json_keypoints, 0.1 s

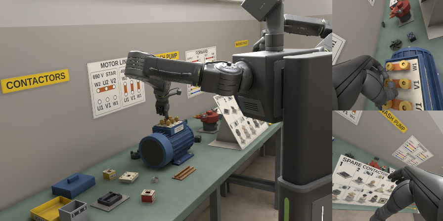R 384 -266 431, 0 0 -100, 100 0 0, 81, tips 13 -10 103, 18 89 104, 3 90 105, -11 90 102, -24 88 86. L 527 195 190, -14 8 -99, -87 47 17, 4, tips 19 -28 90, 15 -52 92, 5 -38 52, -8 -36 47, -18 -35 43. Base. Camera -792 933 599, 85 -48 -23, -50 -86 -7
{"right": {"points": [384.0, -265.9, 551.4, 333.4, -265.8, 431.5, 434.0, -265.8, 431.3], "thumb": [12.6, -10.4, 103.3], "index": [17.7, 89.0, 104.3], "middle": [3.3, 89.6, 105.3], "ring": [-10.5, 89.9, 102.2], "little": [-23.7, 87.9, 85.8]}, "left": {"points": [543.9, 185.3, 308.3, 516.1, 200.6, 191.9, 537.2, 189.3, 187.9], "thumb": [19.2, -27.8, 90.4], "index": [14.8, -51.7, 92.0], "middle": [5.1, -37.6, 52.5], "ring": [-8.4, -35.8, 47.3], "little": [-18.2, -35.2, 43.1]}, "base": [0.0, 0.0, 0.000]}

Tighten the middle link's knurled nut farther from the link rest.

{"right": {"points": [384.0, -264.6, 551.6, 333.4, -264.6, 431.8, 434.0, -264.6, 431.5]}, "left": {"points": [544.5, 188.3, 306.6, 513.6, 204.7, 191.0, 537.9, 191.6, 186.0], "thumb": [19.2, -24.8, 90.4], "index": [14.8, -54.7, 92.0], "middle": [5.1, -37.6, 52.4], "ring": [-8.6, -35.1, 46.8], "little": [-17.9, -35.3, 43.1]}, "base": [0.1, 0.0, 0.000]}
